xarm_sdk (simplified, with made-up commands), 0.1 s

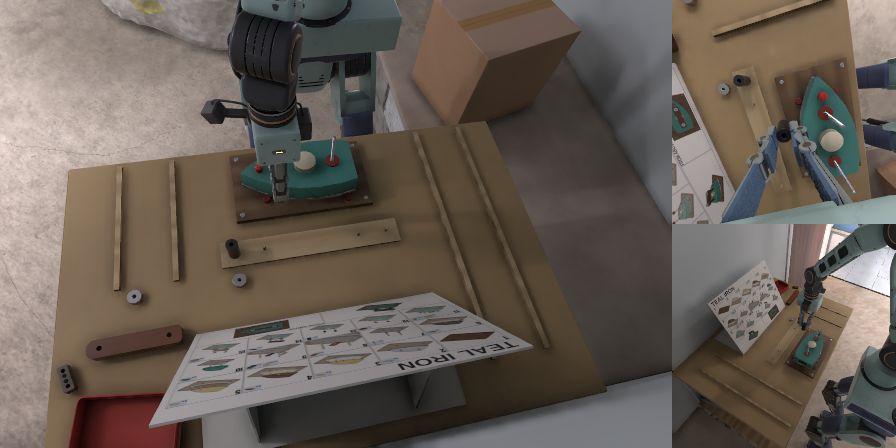R 401 -125 124, 1 0 -100, -100 0 -1, 20. Base. Camera 795 -154 747, -43 16 -89, 20 98 7
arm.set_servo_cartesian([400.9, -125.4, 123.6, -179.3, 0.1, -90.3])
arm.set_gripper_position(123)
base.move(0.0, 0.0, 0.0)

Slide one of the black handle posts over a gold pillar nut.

arm.set_servo_cartesian([374.1, -98.3, 152.7, -179.9, 0.3, -90.2])
arm.set_gripper_position(64)
